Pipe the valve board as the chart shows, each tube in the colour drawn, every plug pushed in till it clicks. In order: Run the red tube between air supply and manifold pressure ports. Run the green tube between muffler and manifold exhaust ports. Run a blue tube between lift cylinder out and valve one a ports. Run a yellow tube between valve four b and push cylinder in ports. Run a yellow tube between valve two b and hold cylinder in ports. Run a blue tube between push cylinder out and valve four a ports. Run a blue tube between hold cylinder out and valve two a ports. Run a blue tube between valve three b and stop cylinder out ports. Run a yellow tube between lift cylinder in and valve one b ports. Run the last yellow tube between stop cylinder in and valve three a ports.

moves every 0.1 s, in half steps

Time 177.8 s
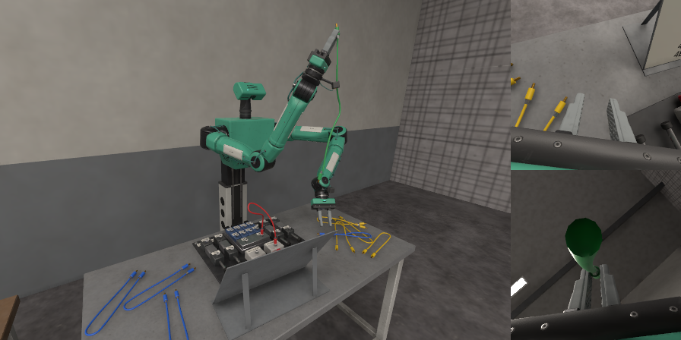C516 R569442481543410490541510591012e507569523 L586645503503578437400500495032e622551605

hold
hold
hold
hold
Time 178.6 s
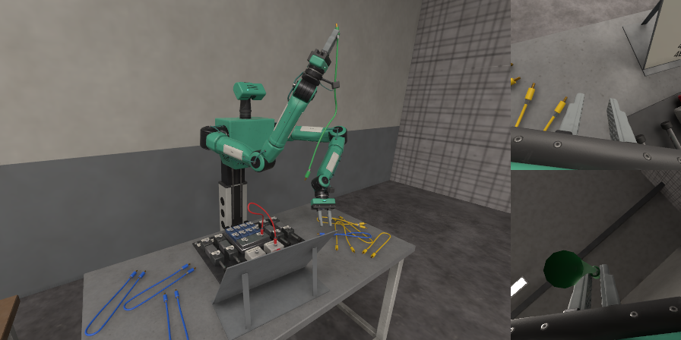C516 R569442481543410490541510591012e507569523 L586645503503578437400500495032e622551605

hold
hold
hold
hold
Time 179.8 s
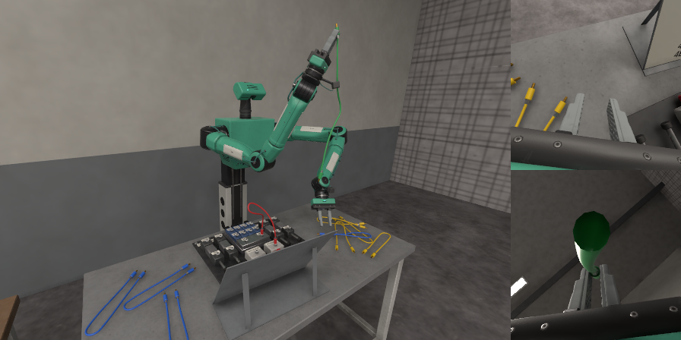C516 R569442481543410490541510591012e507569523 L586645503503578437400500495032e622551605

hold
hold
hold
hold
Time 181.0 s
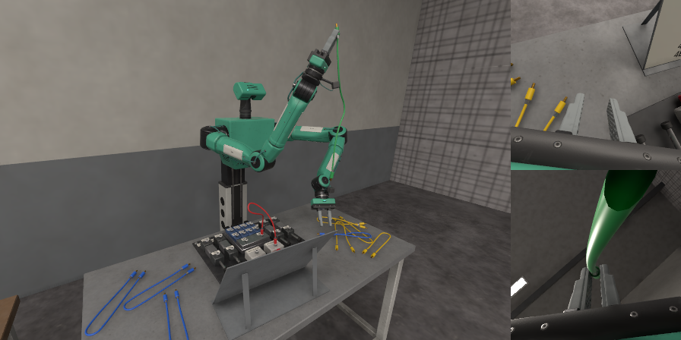C516 R569442481543410490541510591012e507569523 L586645503503578437400500495032e622551605

hold
hold
hold
hold
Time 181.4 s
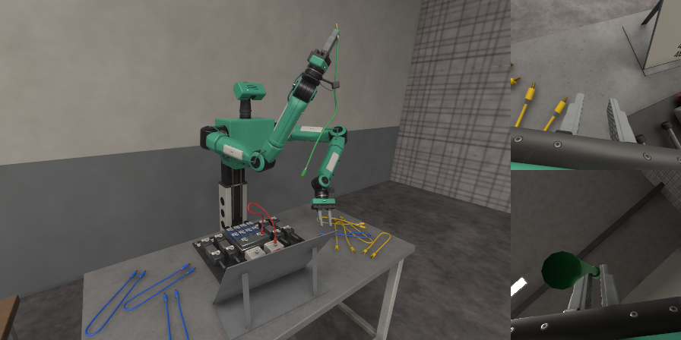C516 R569442481543410490541510591012e507569523 L586645503503578437400500495032e622551605

hold
hold
hold
hold
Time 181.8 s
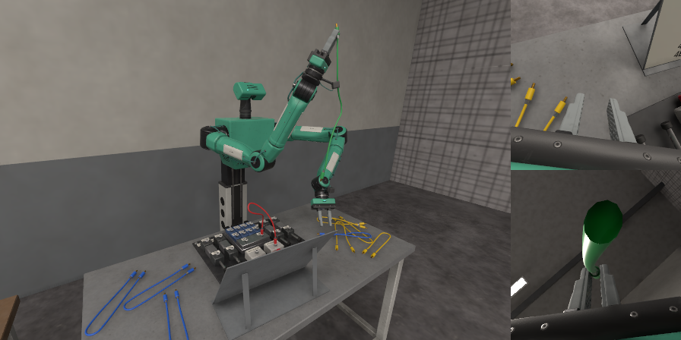C516 R569442481543410490541510591012e507569523 L586645503503578437400500495032e622551605

hold
hold
hold
hold
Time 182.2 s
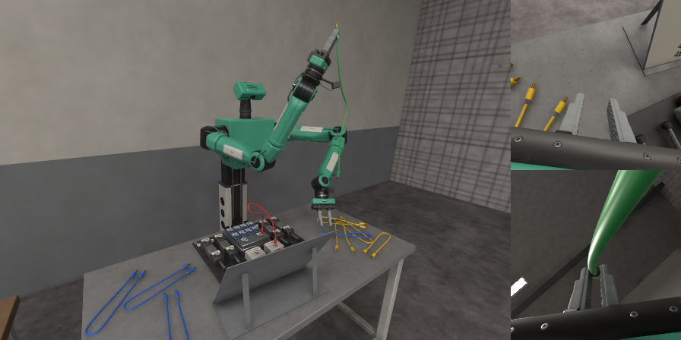C516 R569442481543410490541510591012e507569523 L586645503503578437400500495032e622551605

hold
hold
hold
hold
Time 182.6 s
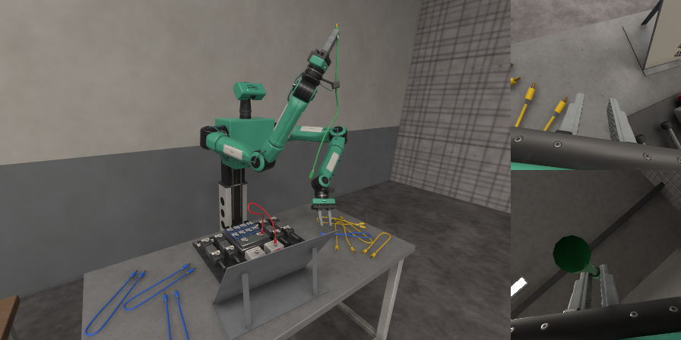C516 R569442481543410490541510591012e507569523 L586645503503578437400500495032e622551605

hold
hold
hold
hold
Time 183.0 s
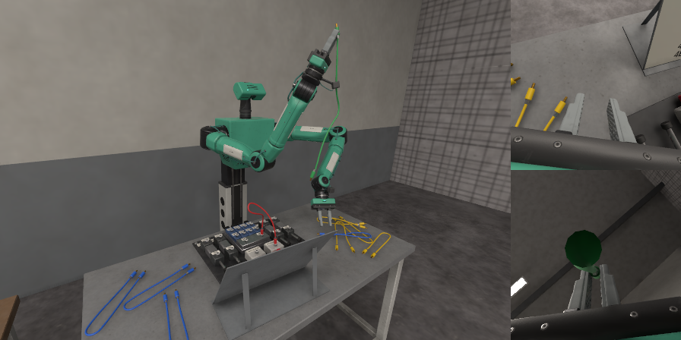C516 R569442481543410490541510591012e507569523 L586645503503578437400500495032e622551605

hold
hold
hold
hold
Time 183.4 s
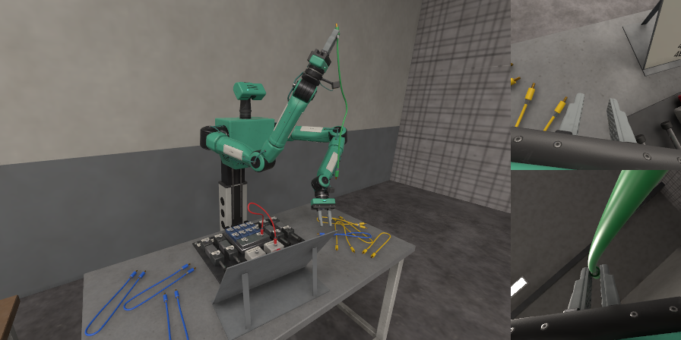C516 R569442481543410490541510591012e507569523 L586645503503578437400500495032e622551605

hold
hold
hold
hold
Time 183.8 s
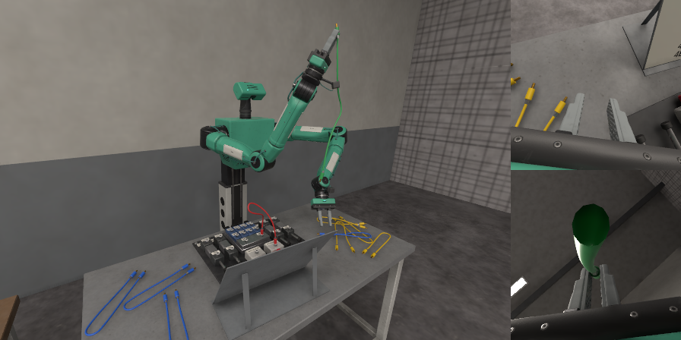C516 R569442481543410490541510591012e507569523 L586645503503578437400500495032e622551605

hold
hold
hold
hold
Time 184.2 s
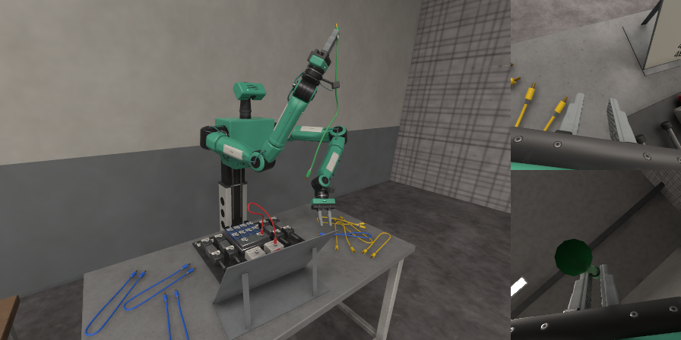C516 R569442481543410490541510591012e507569523 L586645503503578437400500495032e622551605

hold
hold
hold
hold
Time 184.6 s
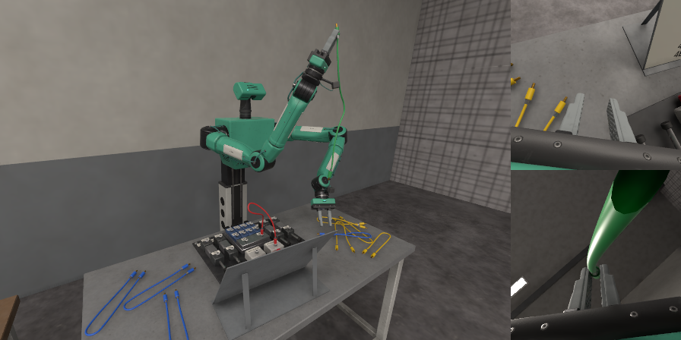C516 R569442481543410490541510591012e507569523 L586645503503578437400500495032e622551605

hold
hold
hold
hold
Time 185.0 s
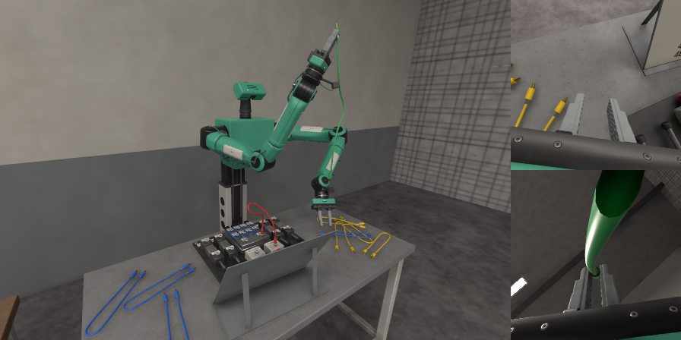C516 R569442481543410490541510591012e507569523 L586645503503578437400500495032e622551605

hold
hold
hold
hold
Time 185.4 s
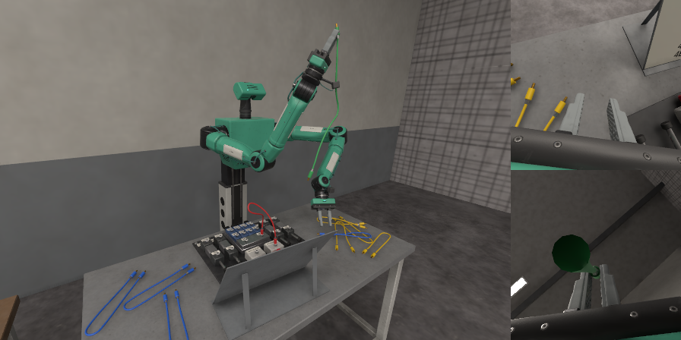C516 R569442481543410490541510591012e507569523 L586645503503578437400500495032e622551605

hold
hold
hold
hold
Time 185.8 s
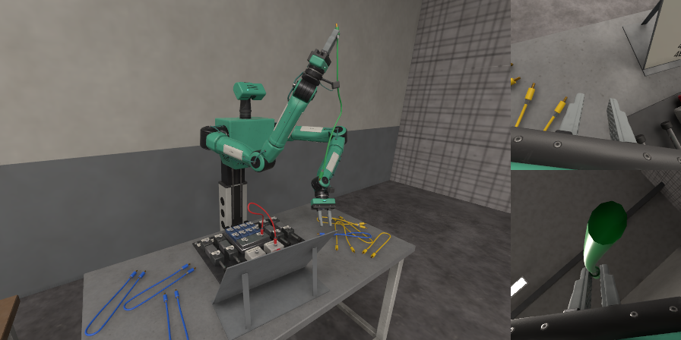C516 R569442481543410490541510591012e507569523 L586645503503578437400500495032e622551605

hold
hold
hold
hold
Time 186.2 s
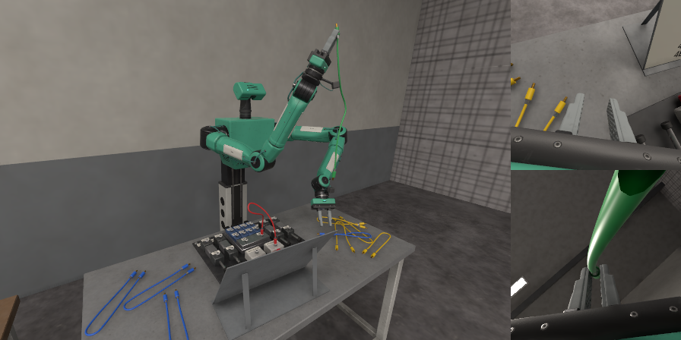C516 R569442481543410490541510591012e507569523 L586645503503578437400500495032e622551605

hold
hold
hold
hold
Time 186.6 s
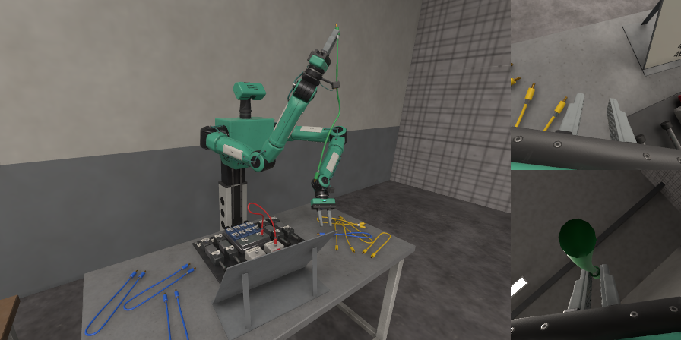C516 R569442481543410490541510591012e507569523 L586645503503578437400500495032e622551605

hold
hold
hold
hold
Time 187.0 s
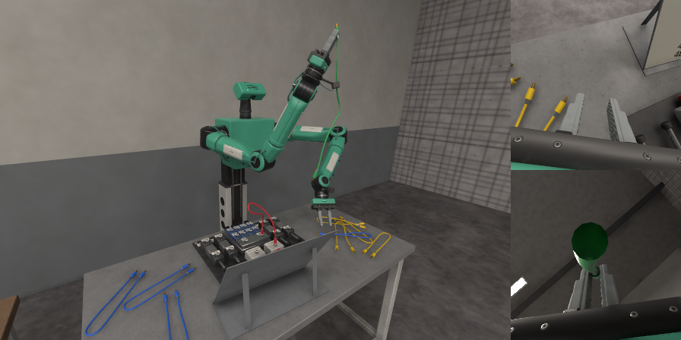C516 R569442481543410490541510591012e507569523 L586645503503578437400500495032e622551605

hold
hold
hold
hold
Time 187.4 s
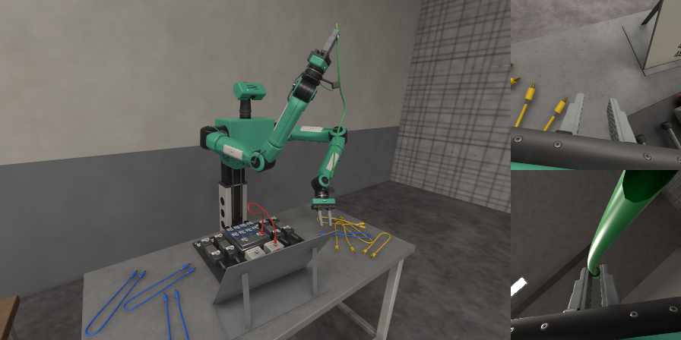C516 R569442481543410490541510591012e507569523 L586645503503578437400500495032e622551605

hold
hold
hold
hold
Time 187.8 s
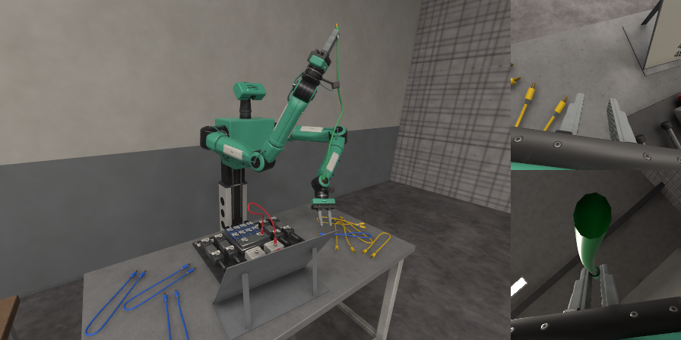C516 R569442481543410490541510591012e507569523 L586645503503578437400500495032e622551605

hold
hold
hold
hold
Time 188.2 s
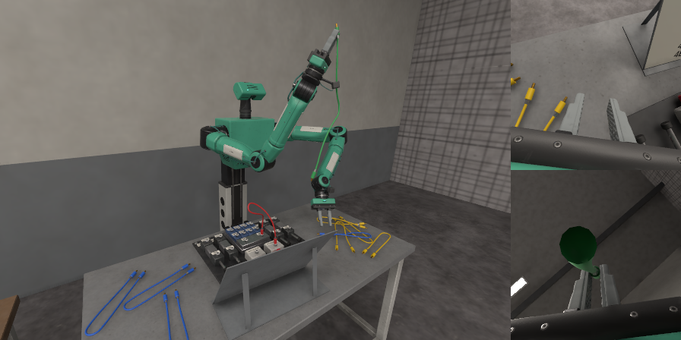C516 R569442481543410490541510591012e507569523 L586645503503578437400500495032e622551605

hold
hold
hold
hold
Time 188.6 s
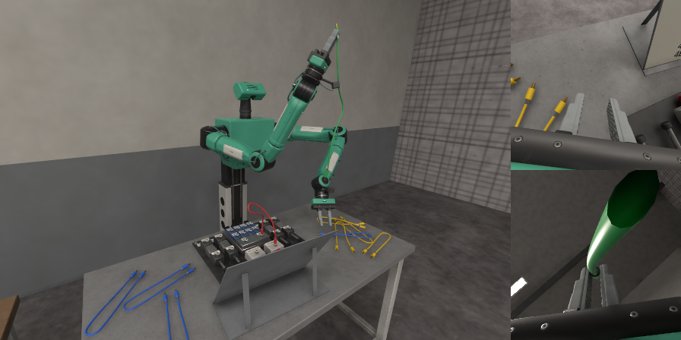C516 R569442481543410490541510591012e507569523 L586645503503578437400500495032e622551605

hold
hold
hold
hold
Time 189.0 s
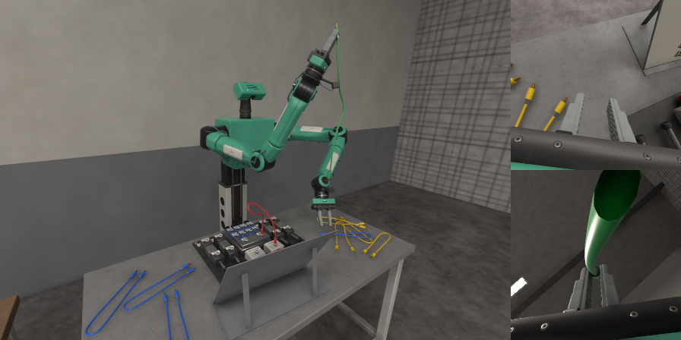C516 R569442481543410490541510591012e507569523 L586645503503578437400500495032e622551605

hold
hold
hold
hold
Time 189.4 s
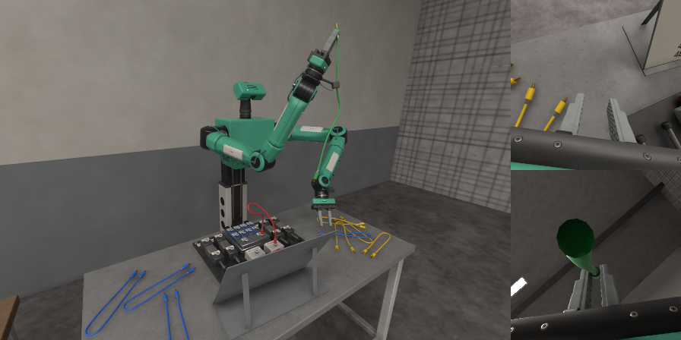C516 R569442481543410490541510591012e507569523 L586645503503578437400500495032e622551605

hold
R506512505500498506500
R518530509500494515500
R527548513499492523500
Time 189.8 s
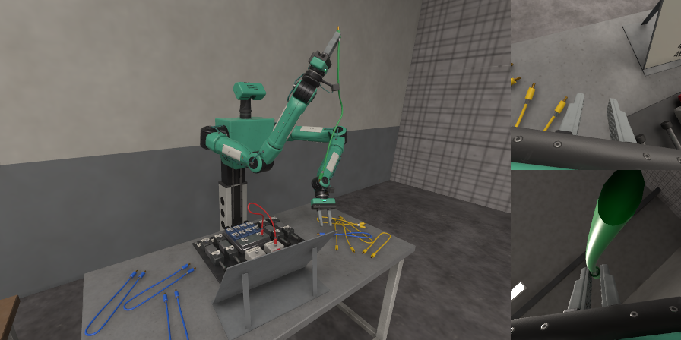C516 R572445482548413491539511592012e504570519 L586645503503578437400500495032e622551605

R534560515498490528500
R538566515497490530500
R541568518498490532500
R542568520498490532500
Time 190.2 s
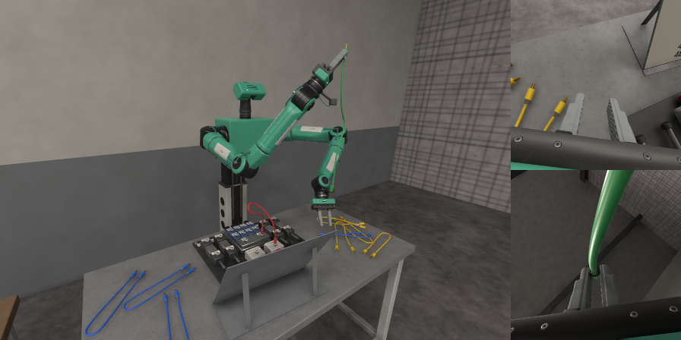C516 R581459485566425495529519594012e485570505 L586645502503578437400500495032e622551605

R542568520498488532500
R542568520498488532500
R541570518498490532500
R539570519498490532500
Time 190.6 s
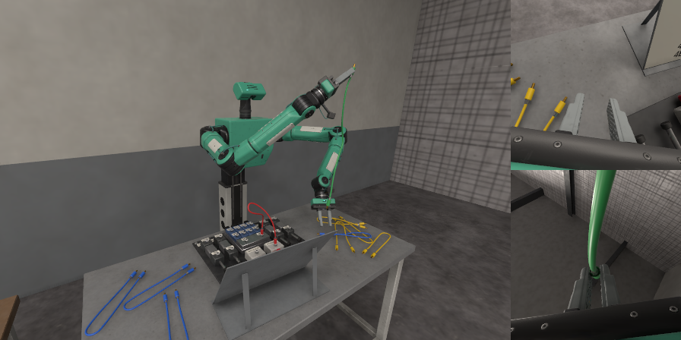C516 R591475488581442502516526595012e472563497 L586645503503578437400500495032e622551605

R538570520498490532500
R535570518498490532500e476458489
R530570516499490532500e482462491
R525570513499488532500
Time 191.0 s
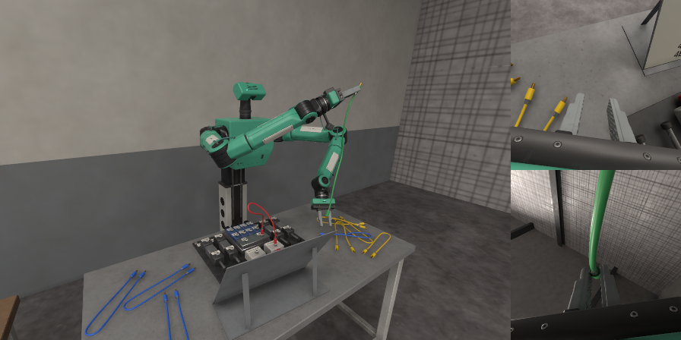C516 R599491491592462509502529596012e466554494 L586645503503578437400500495032e622551605

R521570512498488532500
R517570514498490532500
R514570510498490532500
R511570509498490532500
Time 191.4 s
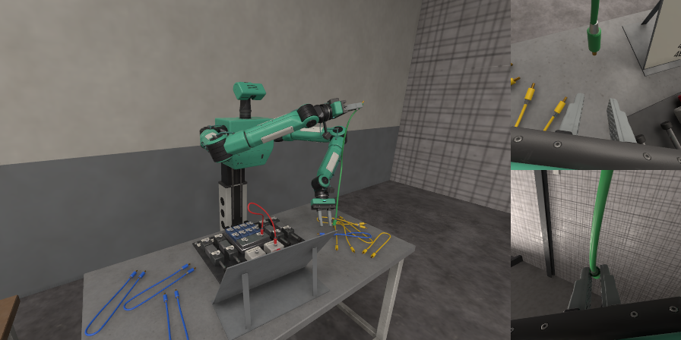C516 R603506493597485517488529595012e463549494 L586645502503578437400500495032e622551605

R511570509498490532500
R511570509498490532500
R510570512499490532500
R509570510499490532500
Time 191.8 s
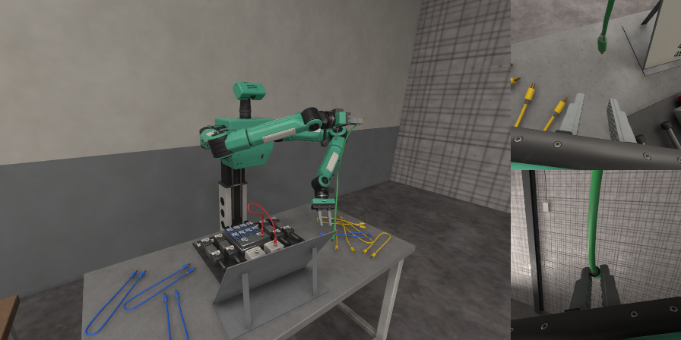C516 R606522495597508525474525593012e465545494 L586645502503578437400500495032e622551605

R509570510498490532500
R509570510497490530500
R507570508497490530500e534488515
R507570508498490532500
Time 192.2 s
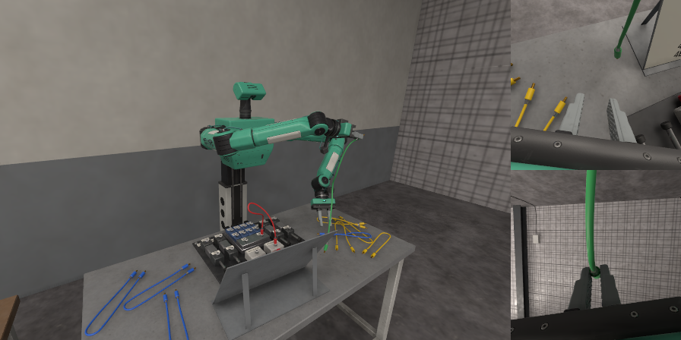C516 R609538496590530532462519590012e470543496 L586645502503578437400500494032e622551605

R507568508498490532500
R507568510499490532500
R505568509499490532500
R504568507497490530500
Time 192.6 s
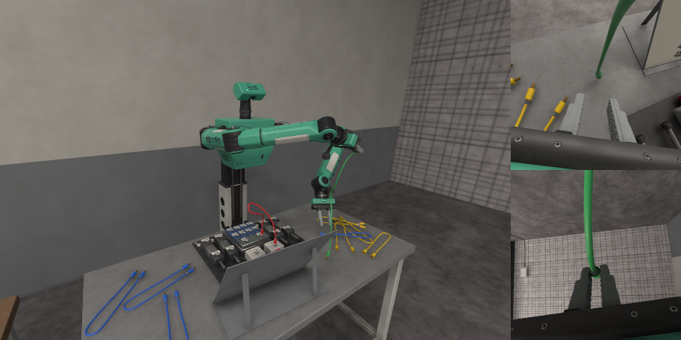C516 R611553498578550539451509587012e479542501 L586645503504578437400500494032e622551605

R504562507496490528500
R502548508498492521500
R500532506498496515500
R497516503499498509500
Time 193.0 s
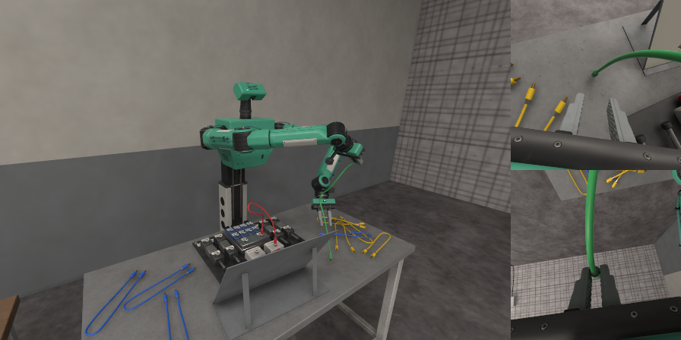C516 R612565499566562542446501584012e488542506 L586645503503578437400500494032e622551605

hold
hold
hold
hold
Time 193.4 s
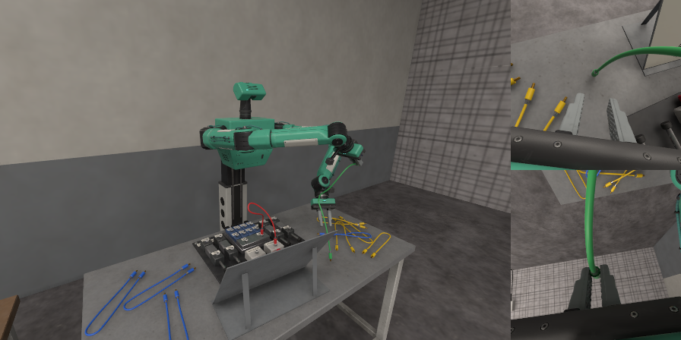C516 R612565499565563542445500584012e489542506 L586645503503578437400500495032e622551605

R498498501
R497498499
hold
R496498501
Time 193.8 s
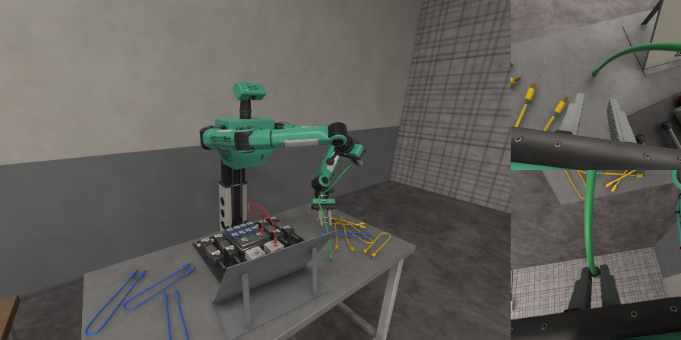C516 R613565498565563542445500584012e489542507 L586645503503578437400500494032e622551605

hold
hold
hold
hold
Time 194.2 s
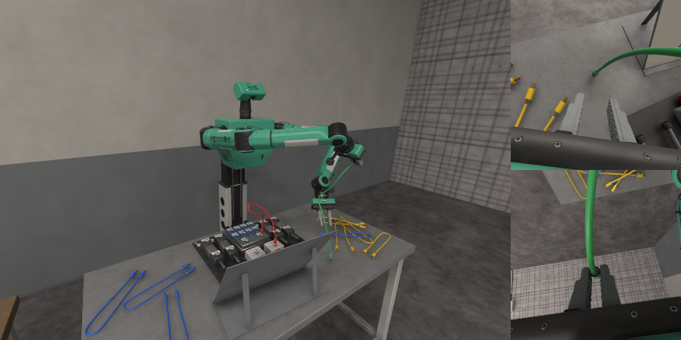C516 R613566498565563542445500584012e489542507 L586645503503578437400500495032e622551605

L499500503499506498500
L501504504498512494500
L506506506498518492500e504508505
L509508508496522493500e508516512
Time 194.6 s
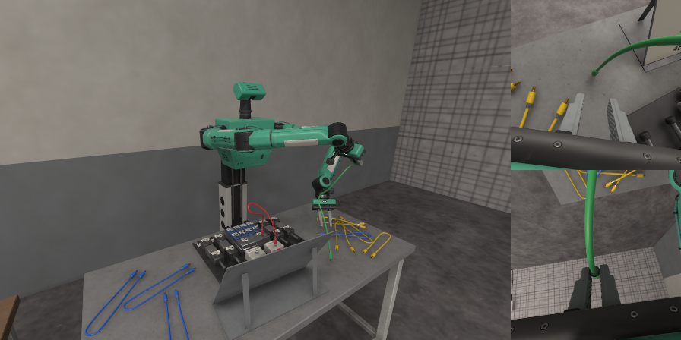C516 R612565498565563542445500584012e489542506 L587646503501577437400503503032e623552606

L511508507493526492500e512518519
Re511502507 L512508511489528491500e515524527
L513502515485526492500e521534542
L511502515483524493500e520548544
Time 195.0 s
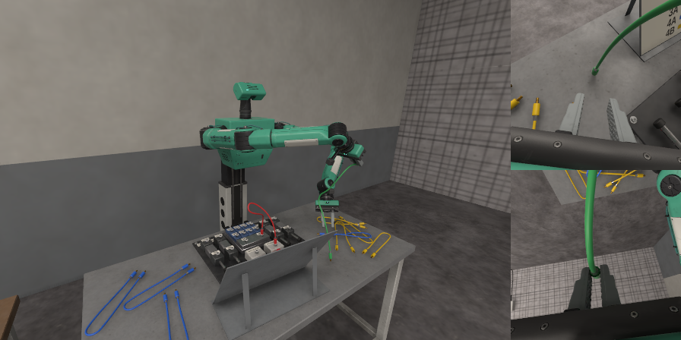C516 R613566498565563542445501584012e489542507 L590648505493573432403510522032e627557614

L508510500484520495500e511550530
L503524482487512498500e496548501
L496526474493506498500e488534483
L492518475497502499500e483524472
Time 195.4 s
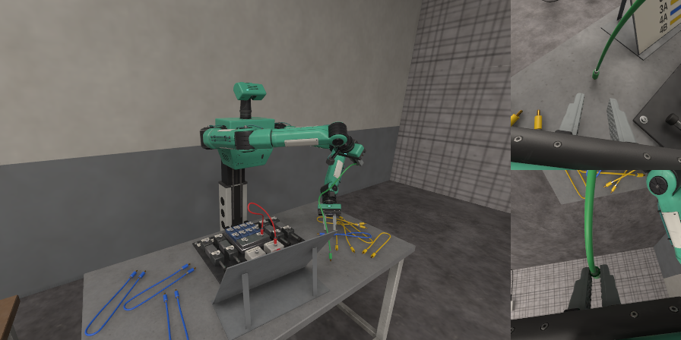C516 R613565498565563542445501584012e489542507 L592652503487566426406515531032e628566617

L493512485e488514481
Le495500489
L497498503
hold
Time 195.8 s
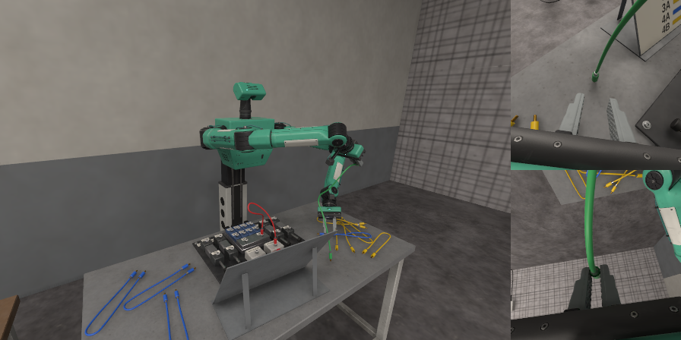C516 R613566498565563542445500584012e489542507 L591654501487566426406515530032e627568615

hold
hold
L494510487
L492522473
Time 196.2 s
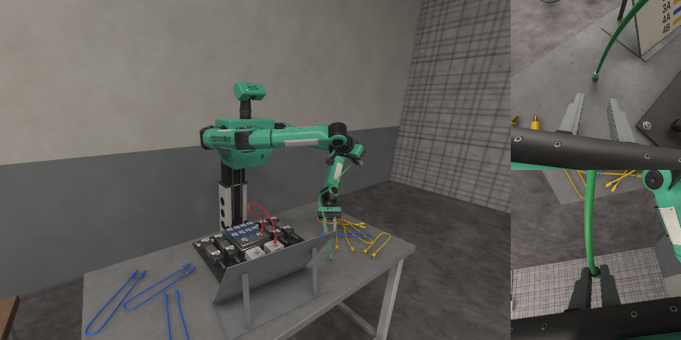C516 R613565498565563542445501584012e489542507 L591655500487566426406515530032e626568614

L491534459503502501500
L488540449
L489536451503500501500
L490534461
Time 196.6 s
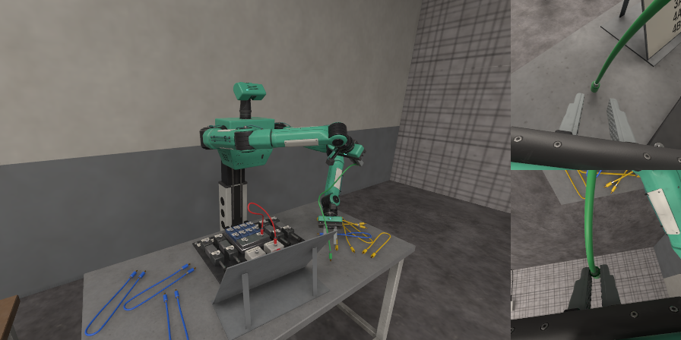C516 R613566498565563542445500584012e489542507 L590663489485567428406514532032e618570602

L492528467
L490528474
L492524475
L493520479
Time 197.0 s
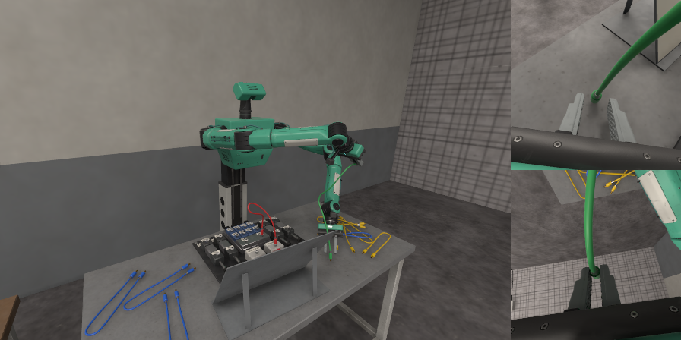C516 R613565498565563542445501584012e489542507 L588669483485568428406513532032e611573593

L494510487
hold
hold
hold
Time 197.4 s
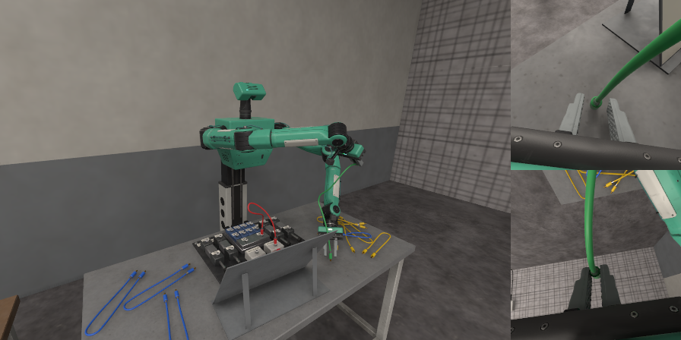C516 R612565498565563542445500584012e489542507 L588671480486568428406514531032e609574591

hold
hold
L497500505
hold
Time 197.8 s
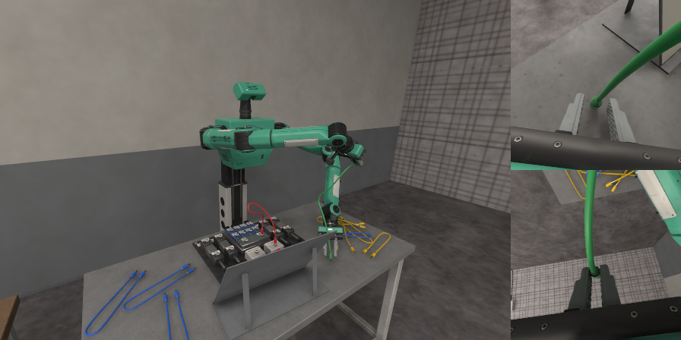C516 R612565498565563542445500584012e489542507 L588671481486568428406514531032e609574592

hold
hold
L499496504
L500494506
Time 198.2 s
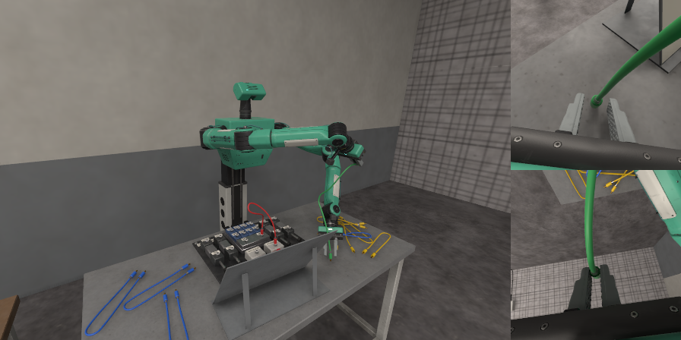C516 R612565498565563542445500584012e489542507 L588671481486568428406514531032e609574592

hold
hold
hold
L497498503502500499468
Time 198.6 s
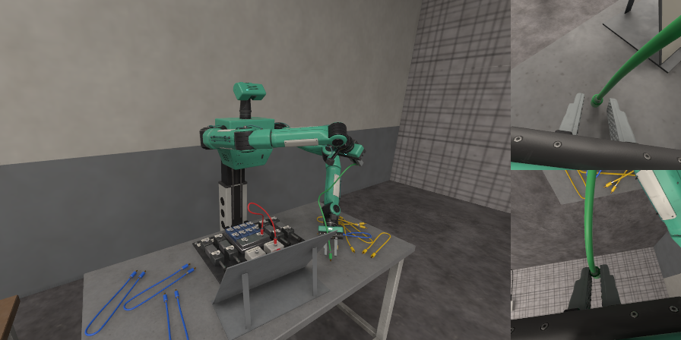C516 R613565498565563542445500584012e489542507 L588671481486568428406514531032e610574592

hold
hold
hold
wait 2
L495478512497498503500
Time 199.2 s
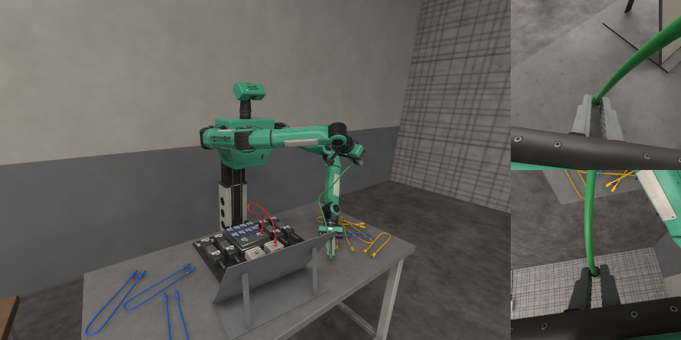C516 R613565498565563542445500584012e489542507 L588670481486568428406514531013e609573591

R494500502 L494456521495496506500
R484504497502502508500 L494432533492494509500
R471510488505502515500 L487416540490494509500
R457516476509502522500 L475408541492494509500
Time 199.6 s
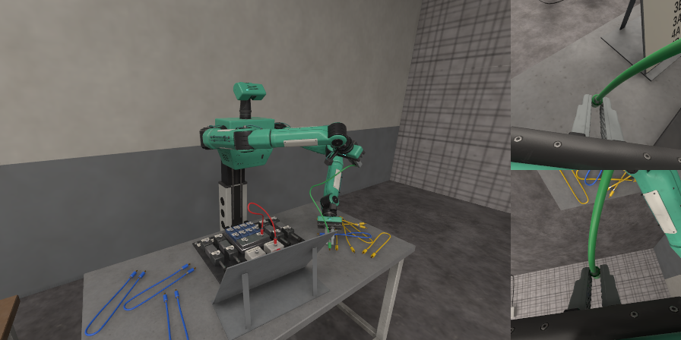C516 R610567496562566543446496584012e489541506 L587658487485564424404510527013e620574605

R444524469511504530500 L459406538495494510500
R432530465513504534500 L448408535497492509500
R424532465513504536500 L442412535498492507500
R419536469511504536500 L439414534498492507500
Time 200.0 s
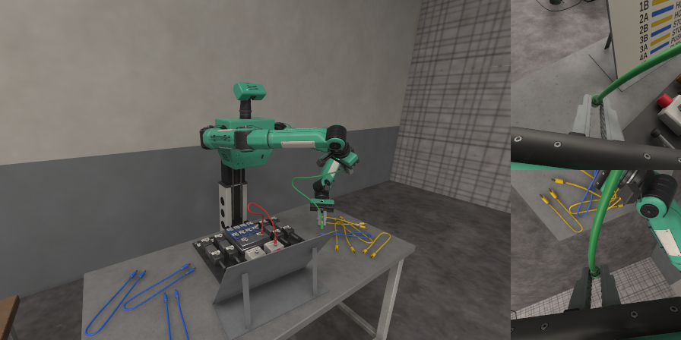C516 R597573489546574548452475584012e489542506 L577638495486561422402504521013e626571615

R414540472509504537500 L437414532498494507500
R406544473509504537500 L432418532499494504500e503474497
R399546471508504537500 L430420530501494504500
R397548472505504536500 L425422528501494504500
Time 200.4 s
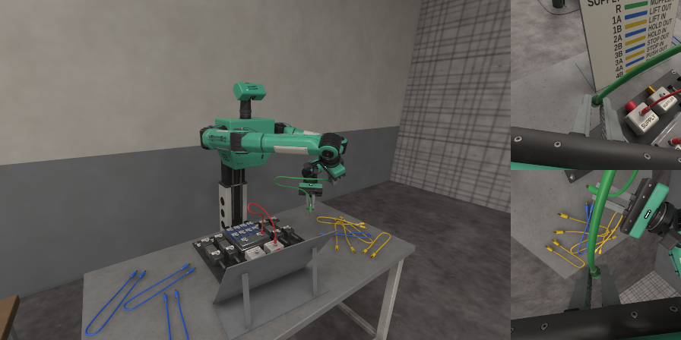C516 R578583482527581552464458583012e483544503 L564620502488560421401500516013e627567616

R397548472503506537500 L423426528501494504500
R395552472501506535500 L423426528503494503500
R397552473498508534500 L422426526503494503500
R399554473496510533500e461504483 L418432526503496503500
